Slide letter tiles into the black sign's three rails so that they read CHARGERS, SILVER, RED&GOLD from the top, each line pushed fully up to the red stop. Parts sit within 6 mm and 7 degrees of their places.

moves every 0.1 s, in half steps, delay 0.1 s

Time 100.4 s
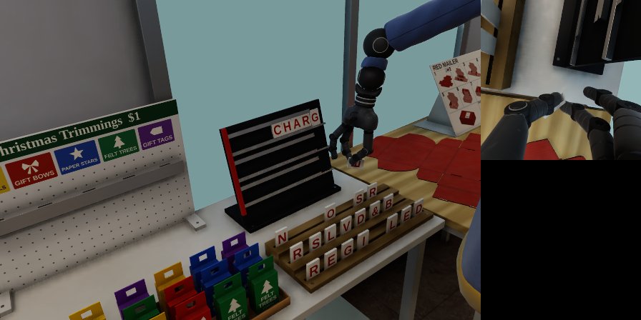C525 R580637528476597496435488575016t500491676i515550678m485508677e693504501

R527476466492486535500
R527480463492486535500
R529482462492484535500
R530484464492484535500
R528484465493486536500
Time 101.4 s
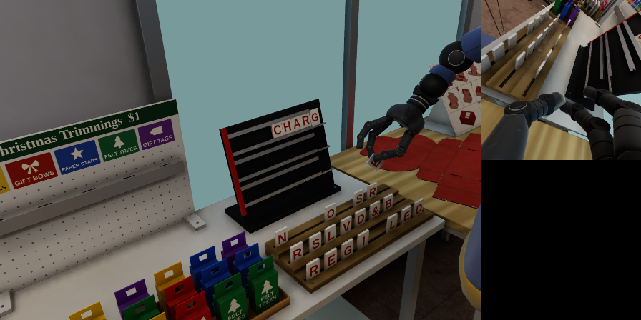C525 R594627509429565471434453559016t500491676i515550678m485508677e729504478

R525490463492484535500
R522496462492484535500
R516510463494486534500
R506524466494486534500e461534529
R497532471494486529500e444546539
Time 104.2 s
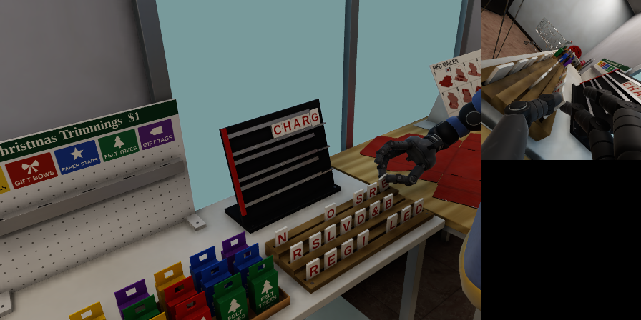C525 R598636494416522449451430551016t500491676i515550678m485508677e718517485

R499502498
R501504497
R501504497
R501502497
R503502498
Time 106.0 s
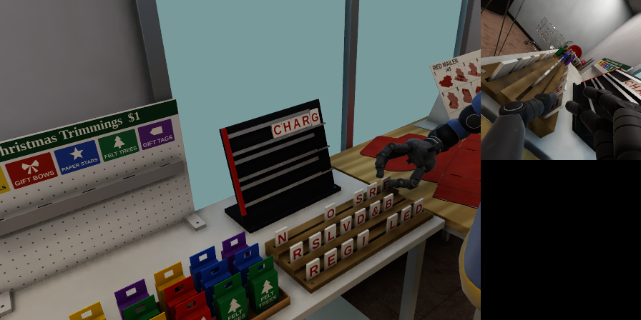C525 R599639495416521449451430551033t500481678i515550678m485522679e717519485

Rt500505499m500515501
Rt500505499m500514500
Rm500514499
Rm500514499
Rt500501500m500514498
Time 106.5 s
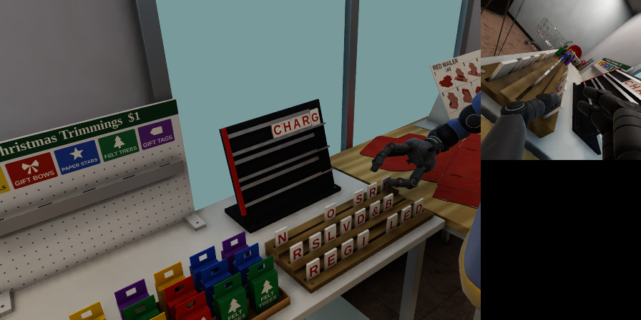C525 R599639495416522449451430551040t500485677i515550678m485545681e717519485

Rm500514498
Rm500511498
hold
hold
hold
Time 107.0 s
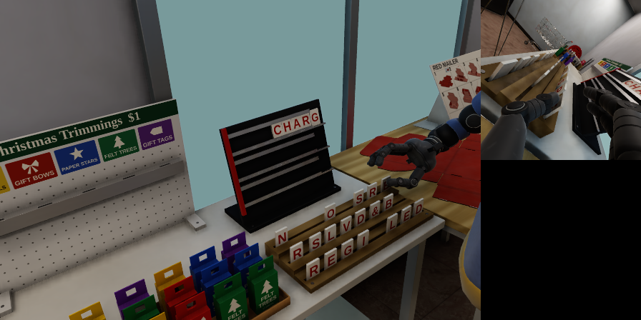C525 R599639495416522449451430551048t500486677i515550678m485562678e717519485

R505482497
R511466498
R513460502509498499500
R510462501518496499500
R506472499525492499500
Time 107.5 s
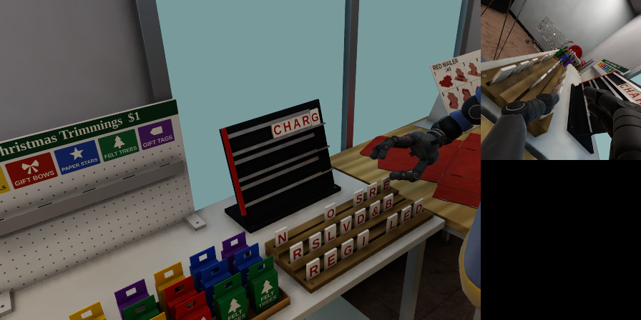C525 R601632495417524450450427548048t500486677i515550678m485562678e721514483

R502486496532490500500
R501490497536488498500
R501490497536488498500
R501490497534488499500
R501490497534486499500
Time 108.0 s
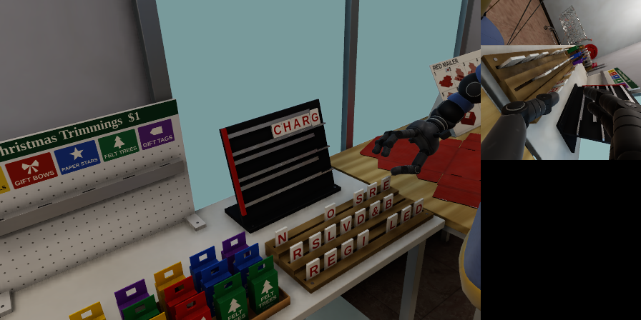C525 R602630495422540452447417519048t500486677i515550678m485562678e727507480

R499490498535484496500
R499490498532484495500
R499490498533482497500
R497492499533482497500
R495494499532482495500
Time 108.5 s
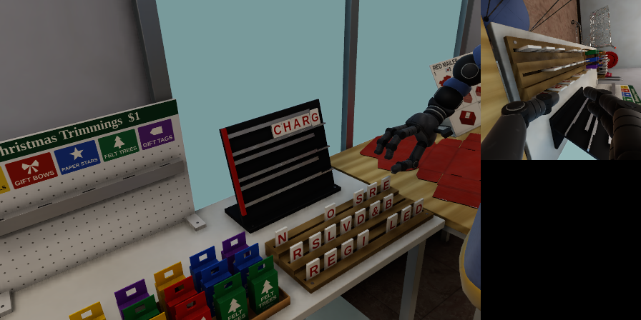C525 R602628496430556457445418484048t500486677i515550678m485562678e730504477

R493496500530480496500
R493498500530478496500
R493500500529480495500
R495498499529478495500
R495498499529476495500
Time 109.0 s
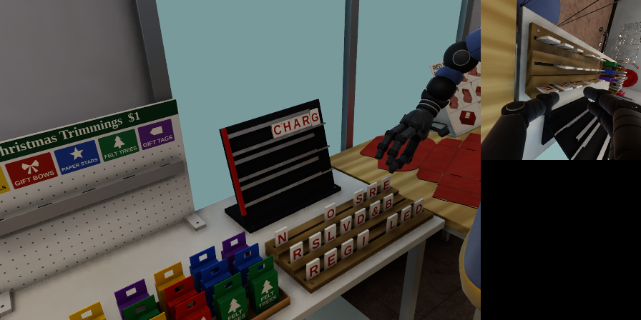C525 R601629496440570463449430451048t500486677i515550678m485562678e730502478

R495500499527476494500
R495500499526476492500
R494500501526476492500e480492518
R493498500526476492500
R493498500527472491500
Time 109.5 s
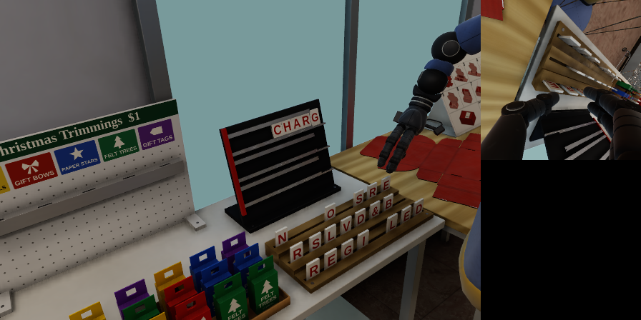C525 R600630497452582469459448425048t500486677i515550678m485562678e726501481

R495500499526472492500
R495500499523472491500
R495498499522472490500
R493498500520472491500
R493500500517474490500
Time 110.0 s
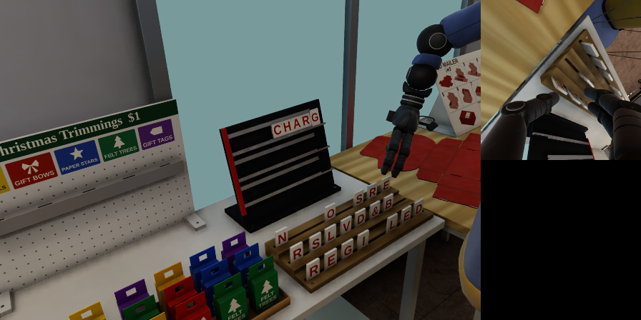C525 R599631498466592478479470407048t500486677i515550678m485562678e720500486

R496498498512484493500
R499496498
hold
hold
Rt500502500i500488500
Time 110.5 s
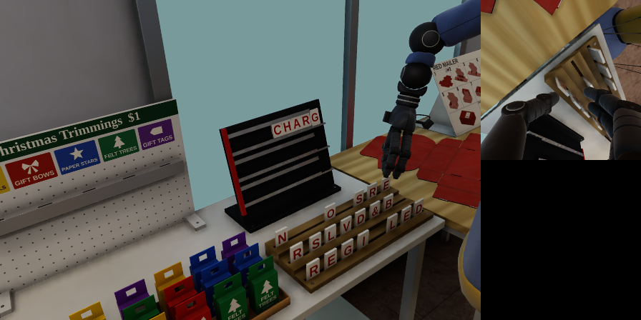C525 R598631498471594482488477403048t500486677i515550678m485562678e716500488

Ri500487502
Ri500487502
Ri500487501
Ri500485499
Ri500485499
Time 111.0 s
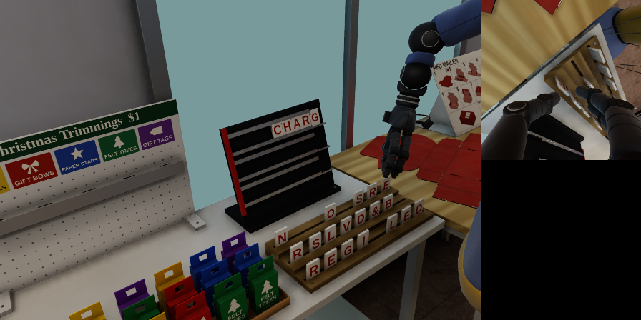C525 R598631498472594482488477403038t500488677i515533680m485562678e716500488

Ri500488499
hold
Ri500496499
hold
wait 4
R501514497
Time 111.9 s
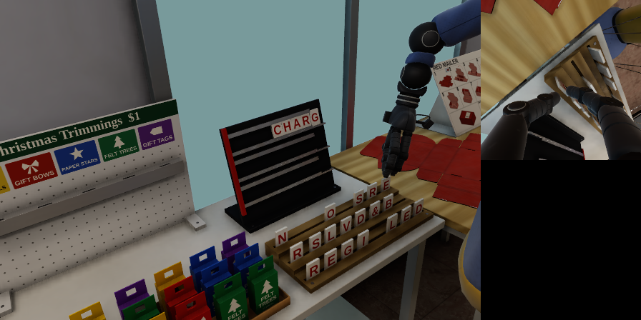C525 R598631498472594482488477403030t500488677i515519678m485562678e716500488

R502530499503500501500
R502530496e489504509
R503518494
R501506495
hold
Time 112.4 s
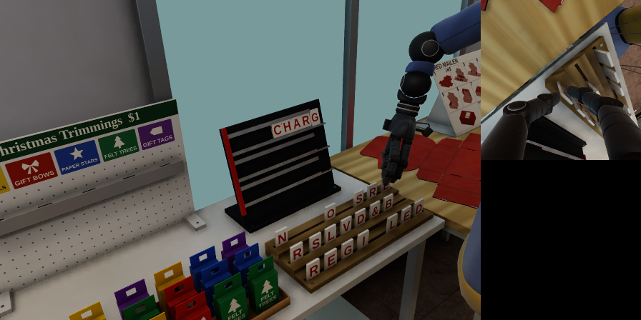C525 R598637498471594482488478403030t500488677i515519678m485562678e714501490

hold
R501498497
hold
hold
Rt500505498i500488497
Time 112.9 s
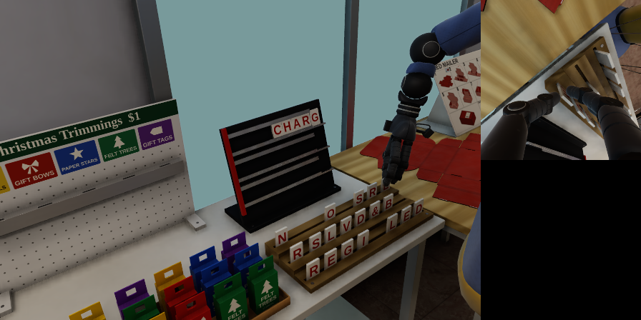C525 R599638498471594483488478403030t500488677i515519678m485562678e714501489

hold
hold
Rt500503498i500491498
Rt500505497i500487496
Rt500506495i500485495
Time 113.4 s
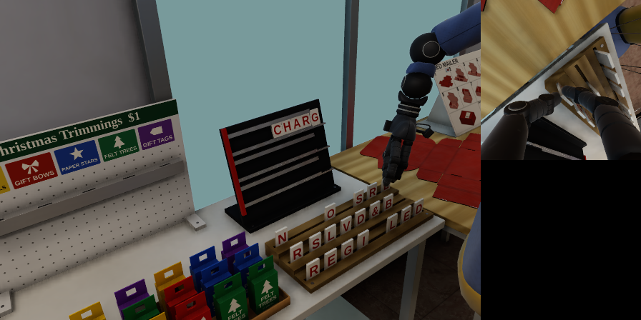C525 R599638498471594482488478403023t500490676i515510677m485562678e714501489

Rt500508495i500484494
Rt500510495i500483492
Rt500512495i500483491
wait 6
R499474498
R500448500
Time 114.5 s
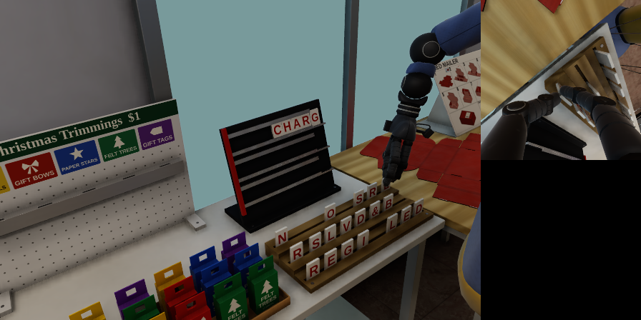C525 R599637498471594482488478403023t500490675i515507676m485562678e714501489

R495422507497502499500
R487406517493502500500t500505499i500499498
R474408536488502500500t500507499i500498497
R465414555486502499500t500509498i500496496e462472522
R457418566483502498500t500509498i500491495e446472534
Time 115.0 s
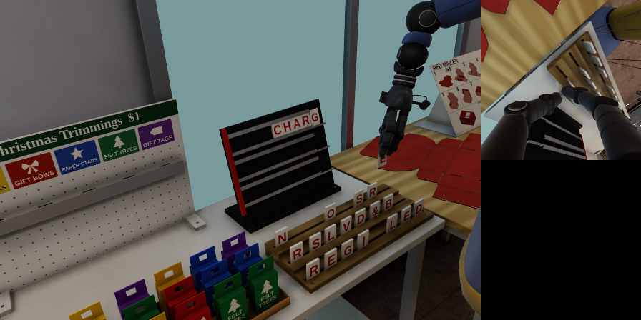C525 R595616504470593477486472405022t500492675i515511676m485562678e717497488

R457422569483502498500t500507498i500486494e442478536
R457426566483502498500t500505498i500484494e440480537
R457424566484504500500e437476534
R453430571486504499500e422474538
R450446573486502499500e408476541
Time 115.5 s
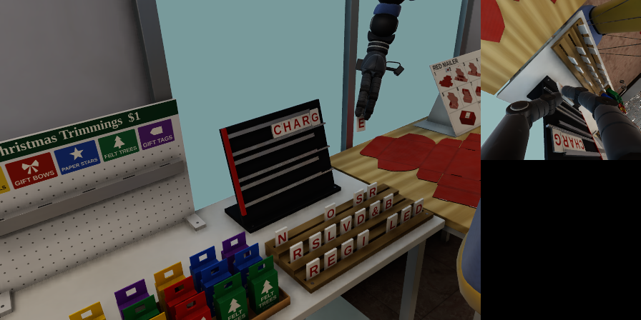C525 R584595523470588463483457411021t500492676i515510676m485562678e702490496

R445472573486502499500e398486543
R447496568488502500500e397494538
R457510550493502500500
R473512529497502499500
R488504511
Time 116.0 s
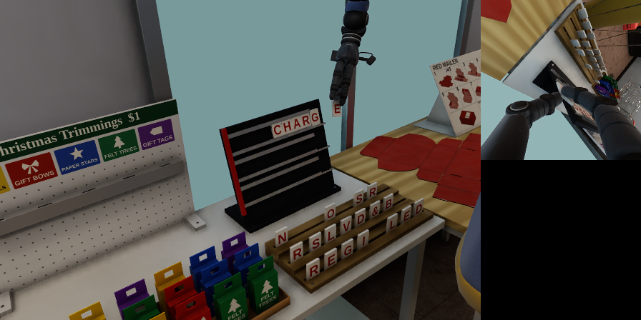C525 R570591541469583454482447417022t500492676i515510676m485562678e677486506

hold
hold
hold
hold
hold
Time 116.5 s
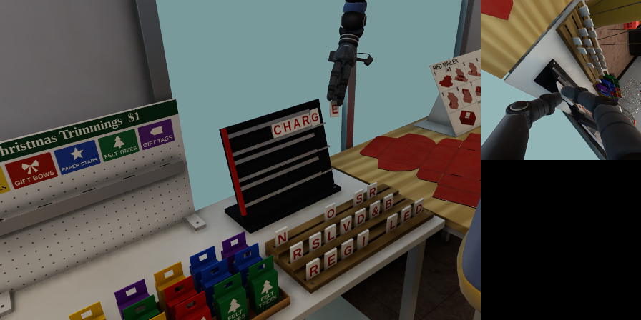C525 R570592542469583454481447417022t500492676i515510676m485562678e675486507

R499498498
R495498496
R485500490502500499500
R475500484503498498500
R469498479
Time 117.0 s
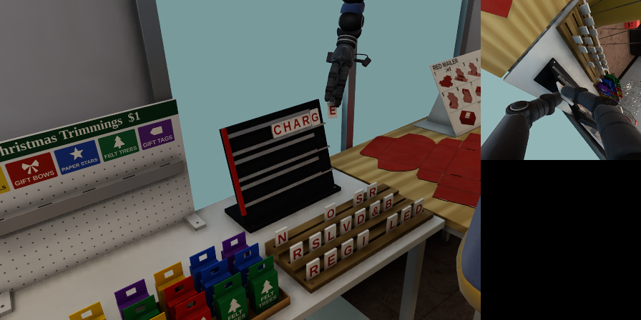C525 R567592541470584455481448417022t500492676i515510676m485562678e674487507

R468498477503504501500
R472498479504510500500
R479496480504512500500
R483494482505514501500
R489496488505512501500
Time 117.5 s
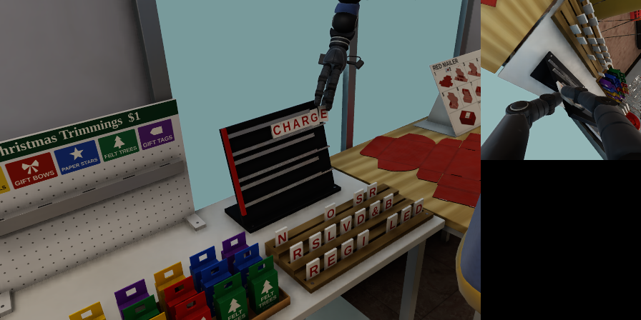C525 R560593536468586460475451416022t500492676i515510676m485562678e674488507

R493498492503508501500
R497500495
hold
hold
Rt500501497i500494498
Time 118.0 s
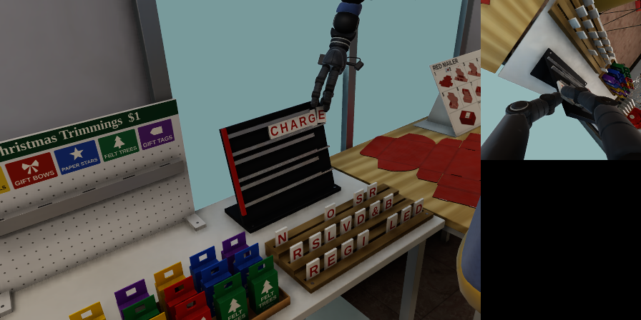C525 R558593536465586463472453417022t500492676i515510676m485562678e677489506

Rt500501496i500491497
Rt500494498i500509499
Rt500494500i500509499
Rt500494503i500509499
Rt500499503i500509501
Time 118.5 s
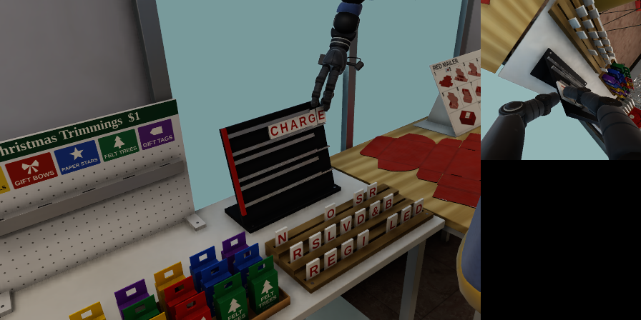C525 R559593536465586463472453417031t500485675i515515675m485562678e677489506

Rt500503502i500504502
Rt500504500i500501503
hold
hold
Rt500501500
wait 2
R508496507
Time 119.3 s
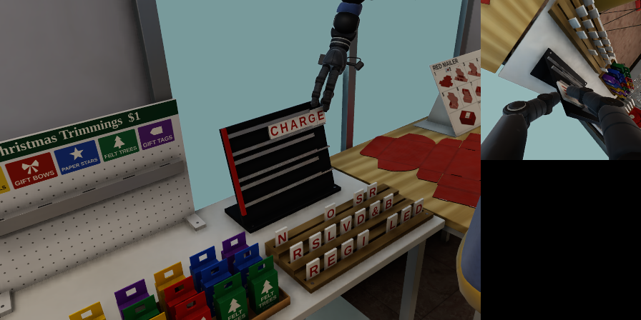C525 R558593536465586463472453417030t500488677i515519678m485562678e678489506

R520492511
R539480496502498499500
R553470472506496499500e555486482
R557472442509494499500e573490474
R554486421509494499500e575502470
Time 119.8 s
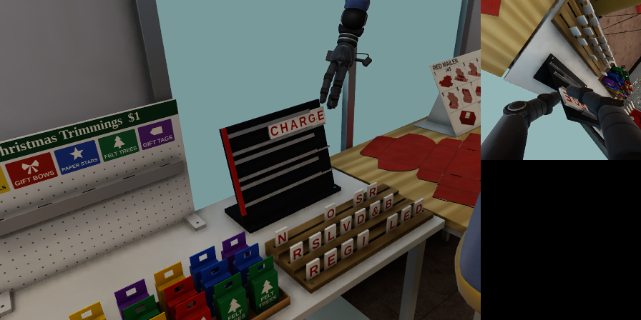C525 R566590535466587464472455415030t500488677i515519678m485562678e685488504

R543516418509492499500e559512475
R531546422511492498500
R523566427511492498500
R522572430509492499500
R522572430510492501500
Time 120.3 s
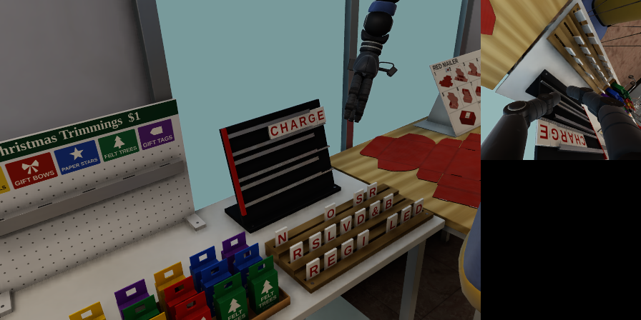C525 R577598515469591472478464409030t500488677i515519678m485562678e701491497

R525572430510492501500
R525572430510492501500e520518491
R522570434510494501500
R518566443509494499500
R514564453509494499500
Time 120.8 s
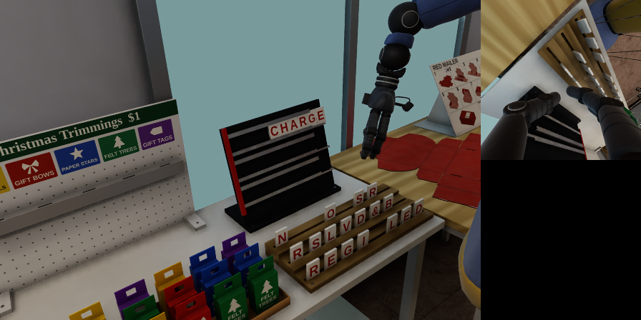C525 R584619497470593478485473405030t500488677i515519678m485562678e707497494

R508550470
R506534483
R502516492
R501504495
hold
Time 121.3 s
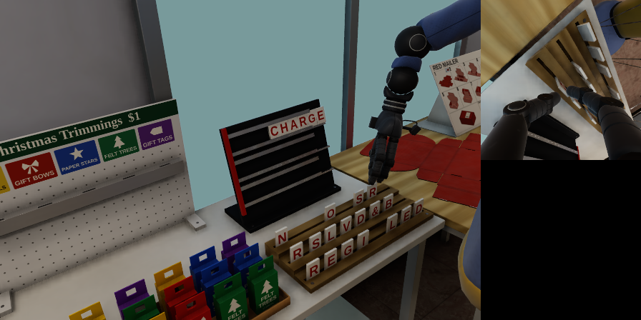C525 R586632490471594481487477404030t500488677i515519678m485562678e706501494

hold
R499496498
hold
R499500498
R499512498502500499500
R499524498
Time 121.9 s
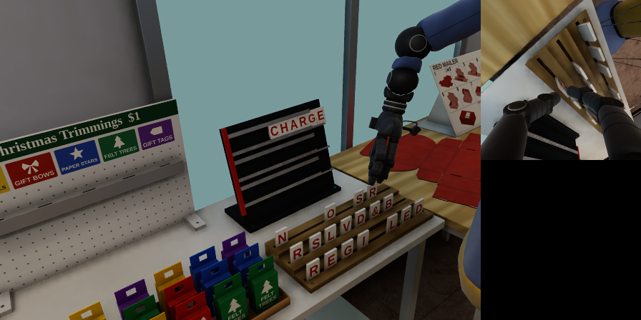C525 R586632490471594481487477404030t500488677i515519678m485562678e707501494

R502524496503500501500
R503518494
R501508495
hold
hold
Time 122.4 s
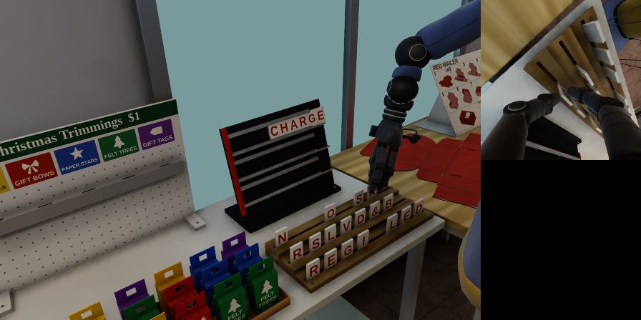C525 R586638490471594482487478403030t500488677i515519678m485562678e705503495

R500496496t500504498i500489499
Ri500487497
hold
Rt500503498i500491497
Rt500505497i500488495
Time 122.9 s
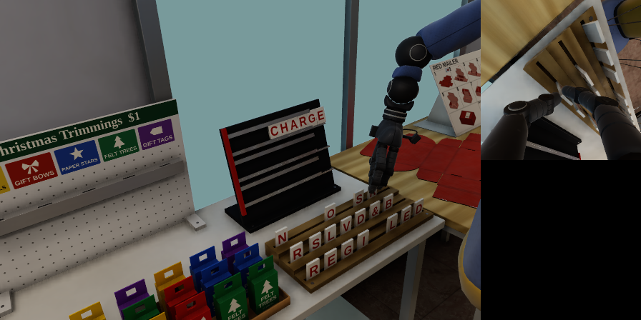C525 R586638490471594482487478403024t500490676i515511677m485562678e705503495

Rt500507496i500485493
Rt500508496i500483492
Rt500509496i500482491
Rt500510497
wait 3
R499478498e502490499
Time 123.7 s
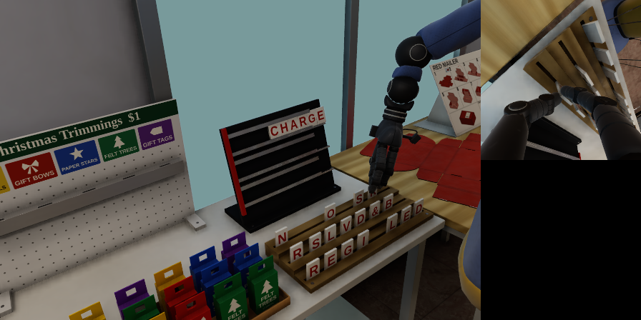C525 R586637490471594482487478403022t500491676i515508676m485562678e705503495

R499456498
R498432504497500499500
R497418511495502499500
R493414532493502500500
R489420553488502500500
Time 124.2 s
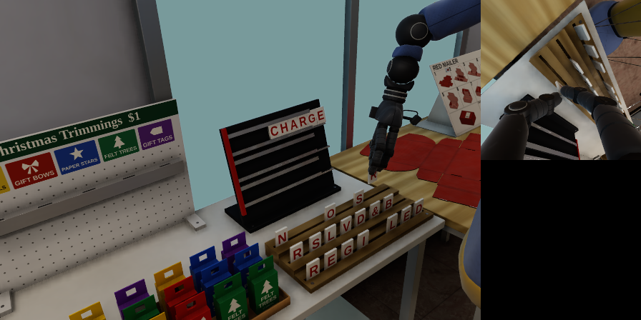C525 R586622492471594480486476404022t500491676i515508676m485562678e709499493

R486428568486502499500e484476512
R485432573486502499500
R485432573486502499500
R486432572486502499500
R485434573486502499500
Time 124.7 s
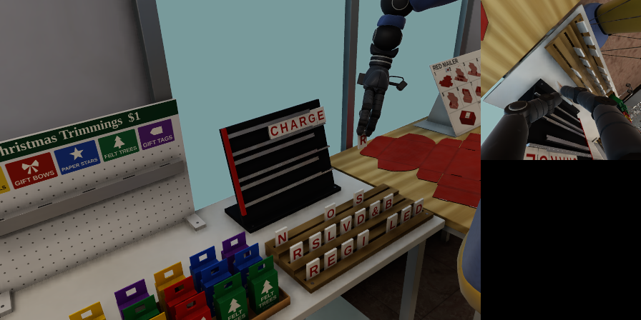C525 R583603511470590469484463408022t500491676i515508676m485562678e705493495

R483438574487504498500
R476448578487504498500e435476531
R469460578488502500500e419478532
R460482571488502500500e412488535
R460504560490502499500
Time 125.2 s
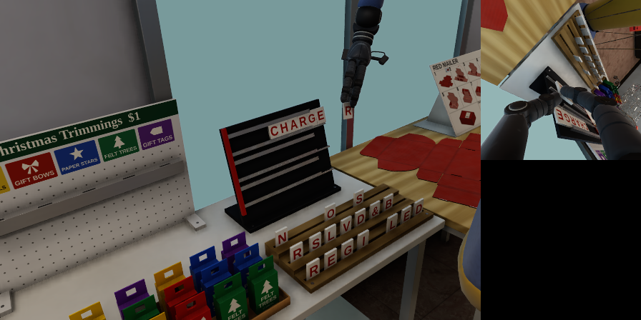C525 R576589533469585458482451415022t500491676i515508676m485562678e690487502

R467512542
R477510525498500501500
R492504509500502500500
R498500501
hold
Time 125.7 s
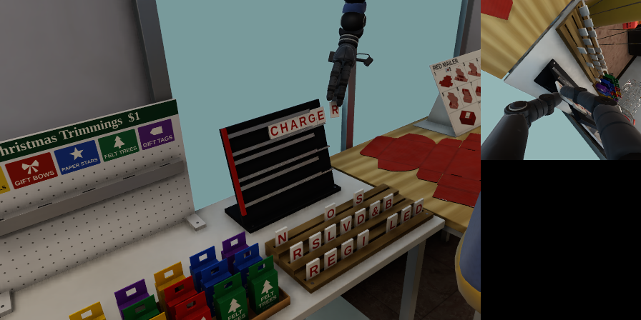C525 R570592542469583454481447417022t500491676i515508676m485562678e675488507

hold
hold
hold
R497496495
R499496494
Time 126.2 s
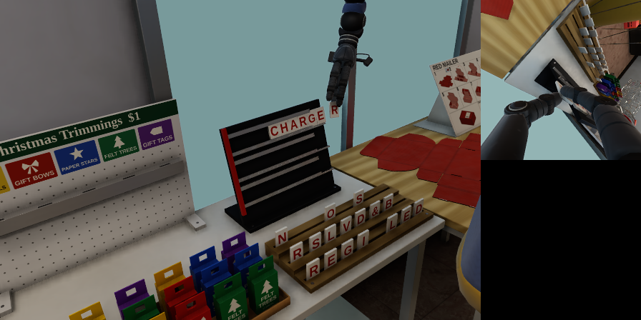C525 R569592542469583454481448417022t500491676i515508676m485562678e675488507

hold
hold
hold
R491498492501502502500
R479500487501504502500
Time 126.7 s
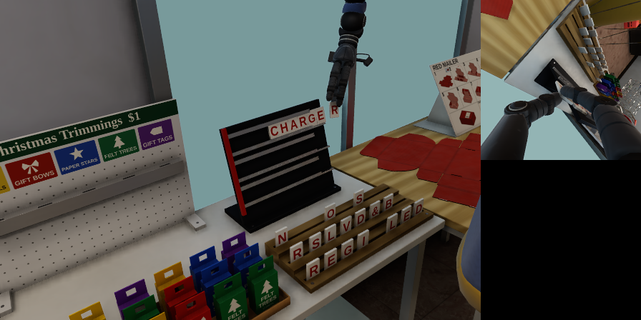C525 R569592542469583455481448417022t500491676i515508676m485562678e675488507

R472498479
R468496477501502502500
R470496476503506501500
R474496478504512500500
R480498481507514500500
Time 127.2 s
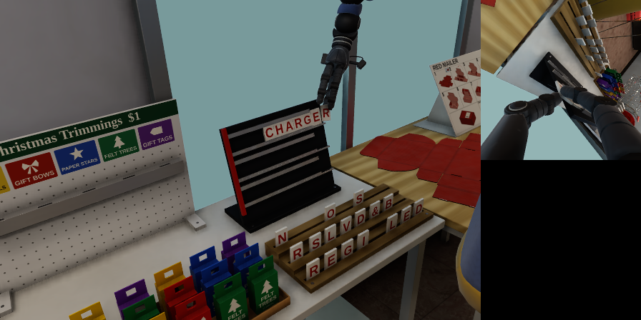C525 R561592537466584457477449417022t500491676i515508676m485562678e675490507

R485496486507514500500
R492498491503510501500
R494498494501506502500
hold
R500498496t500502498i500497499
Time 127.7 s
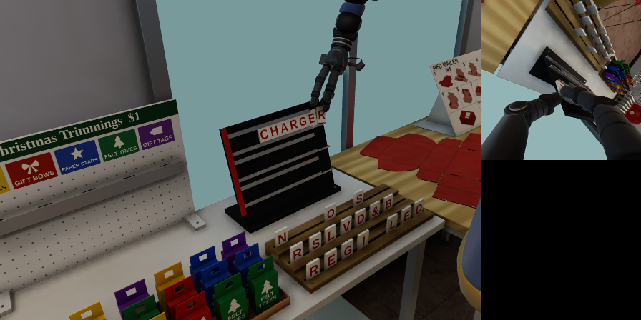C525 R558593535462585464470452418022t500491676i515508676m485562678e680491506

Rt500503497i500495498
Rt500505496i500493497
Rt500502499i500505499
Rt500500501i500509499
Rt500498503i500509499
Rt500495504i500510499
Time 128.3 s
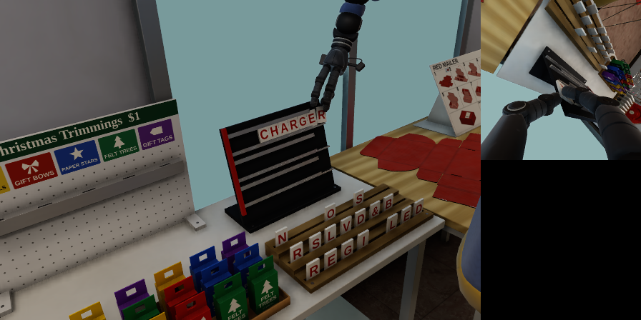C525 R558593535462585464470452418024t500491675i515512675m485562678e680492506

Rt500497502i500507501
Ri500502503
Rt500501499i500498503
hold
Rt500501499
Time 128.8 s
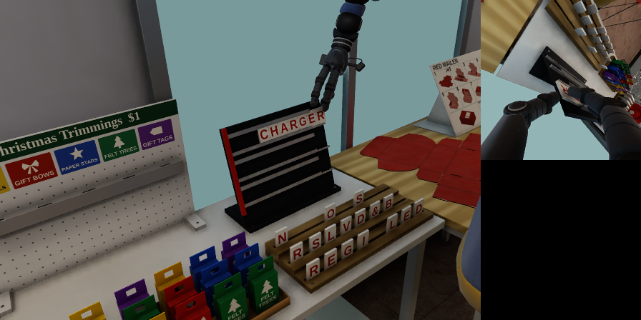C525 R558593535462585464470452418032t500487678i515521677m485562678e680492505

hold
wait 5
R511496507e496494500
R524492514
R541478495504498500500
R554466466506494499500
